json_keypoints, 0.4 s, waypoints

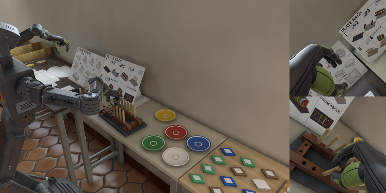R 476 -270 130, 0 0 -100, 100 -7 0, 14, tips 14 34 124, 24 65 126, 6 60 125, -10 41 61, -22 40 55. L 480 290 347, 17 -5 -98, -95 25 -18, 44, tips 15 -17 124, 24 -76 126, 6 -76 125, -10 -40 66, -22 -39 59. Base. Camera -357 -1463 998, 59 64 -49, 72 -69 -3
{"right": {"points": [476.2, -270.7, 249.6, 459.1, -269.4, 129.6, 492.7, -271.6, 129.5], "thumb": [14.3, 33.6, 124.4], "index": [24.0, 64.5, 125.7], "middle": [6.3, 60.1, 125.1], "ring": [-9.8, 41.5, 60.6], "little": [-21.9, 40.5, 55.2]}, "left": {"points": [459.4, 296.0, 464.7, 449.5, 297.8, 340.9, 510.3, 282.0, 352.4], "thumb": [15.0, -17.4, 124.0], "index": [23.8, -76.2, 125.5], "middle": [6.4, -76.4, 125.0], "ring": [-9.7, -39.9, 65.9], "little": [-21.5, -39.4, 59.3]}, "base": [0.0, 0.0, 0.000]}

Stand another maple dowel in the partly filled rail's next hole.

{"right": {"points": [476.8, -257.8, 276.8, 448.3, -255.0, 156.9, 504.6, -259.8, 156.7], "thumb": [15.3, 21.4, 124.4], "index": [24.0, 72.5, 125.7], "middle": [6.3, 73.1, 125.1], "ring": [-9.8, 41.2, 63.4], "little": [-20.9, 39.5, 58.2]}, "left": {"points": [458.9, 295.5, 464.9, 449.1, 297.5, 341.2, 510.0, 281.6, 352.6], "thumb": [14.9, -17.6, 124.0], "index": [23.7, -76.4, 124.6], "middle": [6.4, -76.4, 124.9], "ring": [-9.8, -39.8, 65.9], "little": [-20.8, -38.9, 59.5]}, "base": [0.1, -0.2, 0.000]}
